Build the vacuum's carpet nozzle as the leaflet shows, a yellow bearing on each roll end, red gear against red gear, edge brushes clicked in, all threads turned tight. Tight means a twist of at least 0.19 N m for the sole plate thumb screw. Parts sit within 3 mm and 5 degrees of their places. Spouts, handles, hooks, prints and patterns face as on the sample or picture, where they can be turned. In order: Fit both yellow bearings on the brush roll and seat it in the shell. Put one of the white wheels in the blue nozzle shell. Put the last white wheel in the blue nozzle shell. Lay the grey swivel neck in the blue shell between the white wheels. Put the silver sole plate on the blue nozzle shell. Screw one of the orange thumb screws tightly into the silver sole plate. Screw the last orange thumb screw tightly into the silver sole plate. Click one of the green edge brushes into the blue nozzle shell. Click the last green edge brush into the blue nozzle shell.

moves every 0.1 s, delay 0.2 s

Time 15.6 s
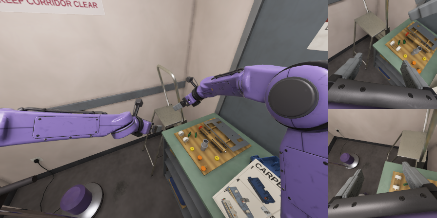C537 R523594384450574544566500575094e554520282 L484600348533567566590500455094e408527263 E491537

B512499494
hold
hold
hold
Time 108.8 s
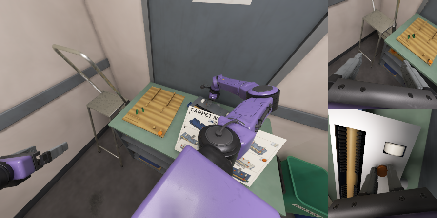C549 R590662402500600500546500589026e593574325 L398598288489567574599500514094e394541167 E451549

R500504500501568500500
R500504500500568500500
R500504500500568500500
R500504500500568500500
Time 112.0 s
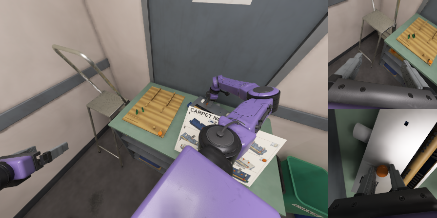C549 R590662401500600500494500400035e594574324 L398598288489567573599500514094e394541167 E451549

R500499500500435500500
R500500500500435500500e498497500
R500500500500435500500
R500500499500435500500
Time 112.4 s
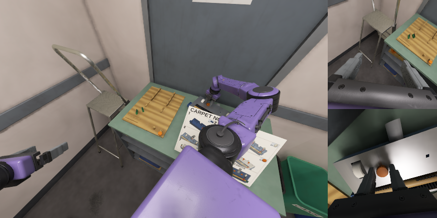C549 R590662401500600500568500427035e594574324 L398598288489567573599500514094e394541166 E451549

R500500500500435500500
R500500500500435500500
R500500500500435500500
R500500500500435500500
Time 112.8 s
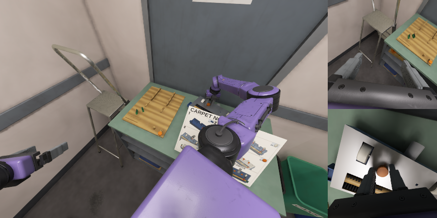C549 R590662401500600500600500499035e593574324 L398598288489567573599500514094e394541166 E451549

R500500500500435500500e499497499
R500500500500435500500
R500499500500435500500
R500499500500435500500
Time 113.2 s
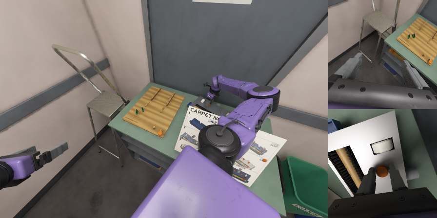C549 R590662401500600500570500571035e593574324 L398598288489567573599500514094e394541166 E451549

R500500500500435500500
R500500499500435500500e499498502
R500500499500435500500
R500500500500435500500
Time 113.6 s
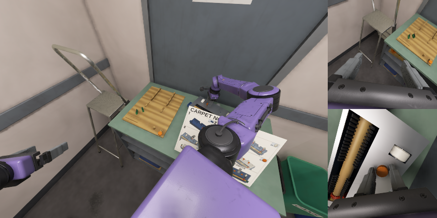C549 R590662401500600500497500600035e594574324 L398598288489567573599500514094e394541166 E451549

R500500500500439500500
R500500500500458500500
R500500500500479500500
hold
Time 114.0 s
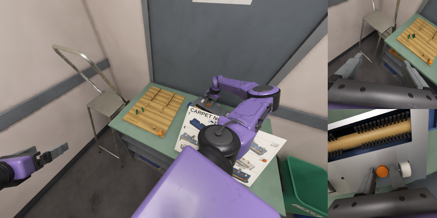C549 R590662401500600501426500567035e593573324 L398598288489567573599500514094e394541166 E451549

hold
hold
R500500500500523500465
R500500500500545500500
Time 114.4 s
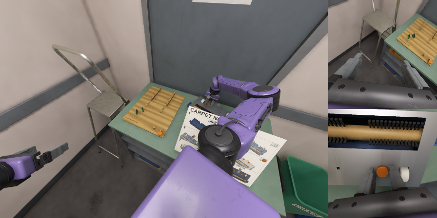C549 R590662401500600501415500553035e593573324 L398598288489567573599500514094e394541166 E451549

R500500500500562500500e499499500
R500500500500564500500
R500500500500565500500
R500500500500565500500
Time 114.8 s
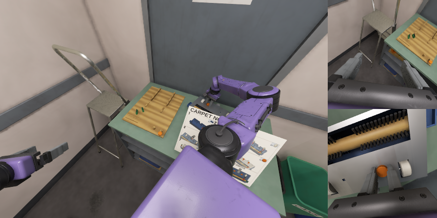C549 R590662401500600501445500583026e593574324 L398598288489567573599500514094e394541166 E451549

R500500500500565500500
R500500500500565500500e499499500
R500500500500565500500
R500500500500565500500
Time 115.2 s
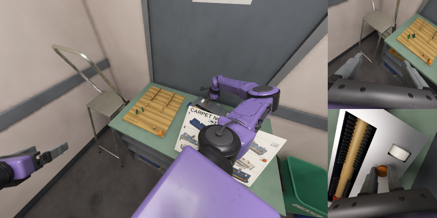C549 R590662401500600500522500598026e593574324 L398598288489567573599500514094e394541166 E451549

R500500501500565500500
R500500501501565500500
R500500501501565500500e499499501
R500500501501565500500
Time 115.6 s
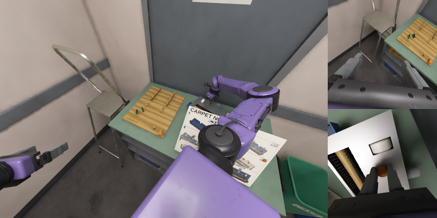C549 R590662401500600500586500552026e593574324 L398598288489567573599500514094e394541167 E451549

R500500501501565500500
R501500501501565500500
R501500501500565500500
R501500501500565500500
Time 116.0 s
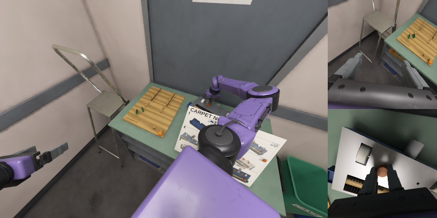C549 R590662401500600500597500474026e593574324 L398598288489567573599500514094e394541167 E451549

R501500501500565500500e499499499
R500500500501565500500
R500500500500565500500
R500500500500565500500
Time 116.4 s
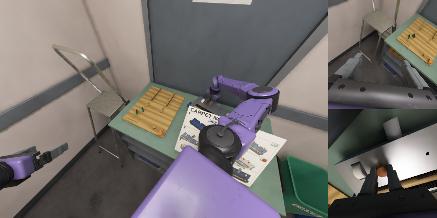C549 R590662401500600500548500412026e594574324 L398598288489567573599500514094e394541167 E451549

R500500500500565500500
R500500500500565500500e499500500
R500500500500565500500
R500500500500565500500
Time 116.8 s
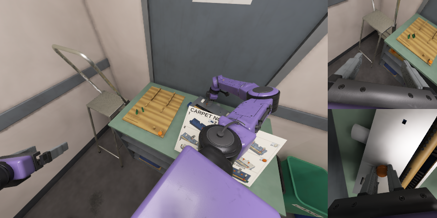C549 R590662401500600500470500405026e594575324 L398598288489567573599500514094e394541166 E451549

R500500500500566500500
R500500500500562500500
R500500500500543500500e498499501
R500500500500521500500
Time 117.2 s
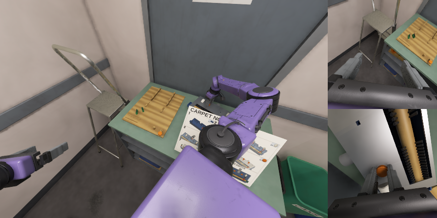C549 R590662401500600500410500456026e594575324 L398598288489567573599500514094e394541166 E451549

hold
hold
hold
R500500500500477500510
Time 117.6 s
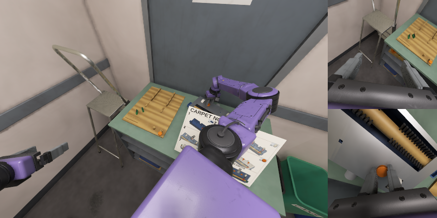C549 R590663401500600500400500493026e594575324 L398599288489567573599500514094e394541167 E451549

R500500500500455500509
R500499500500439500500
R500499500500436500500
R500499500500435500500
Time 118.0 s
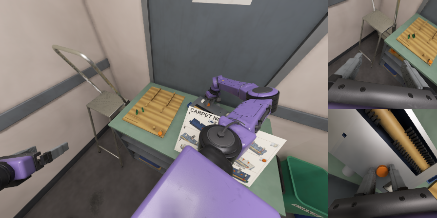C549 R590663401500600500405500470035e594575324 L398599288489567573599500514094e394541167 E451549

R500500500500435500500e499497501 Le501500500
R500500500500435500500
R500500499500435500500
R500500500500435500500
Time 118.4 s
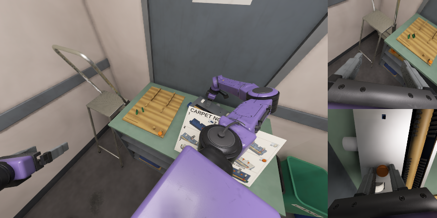C549 R590663401500600500455500411035e593575324 L398599288489567573599500514094e394541167 E451549

R501500499501435500500
R500500500501435500500
R500500500500435500500e499498500
R499500500500435500500
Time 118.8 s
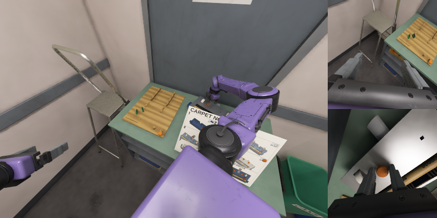C549 R590663401500600500534500406035e593574324 L398598288489567573599500514094e394541166 E451549

R500500500500435500500
R500500500500435500500
R500499500500434500500
R500499500500434500500e499498500
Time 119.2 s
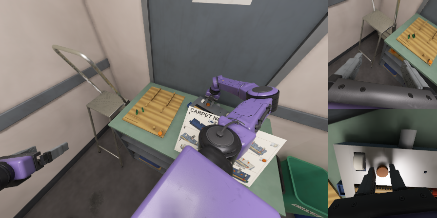C549 R590663401500600500591500459035e593574324 L398599288489567573599500514094e394541167 E451549

R500499500500435500500
R500500500500435500500
R500500500500435500500
R500500500500435500500
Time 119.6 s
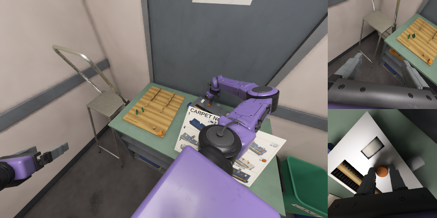C549 R590663401500600500592500538035e593574324 L398599288489567573599500514094e394541167 E451549

R500500500500435500500e500497500 Le501500500
R500500499500435500500
R500500499500435500500
R500499500500435500500
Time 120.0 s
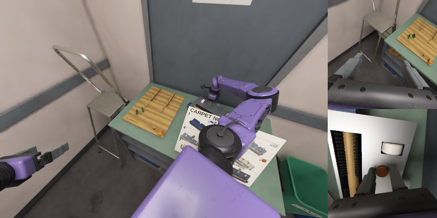C549 R590663401500600500536500593035e593574324 L398599288489567573599500514094e394541167 E451549

R500500500500435500500
R500500500500435500500
R500500500500439500500e498498502
R500500500500457500500
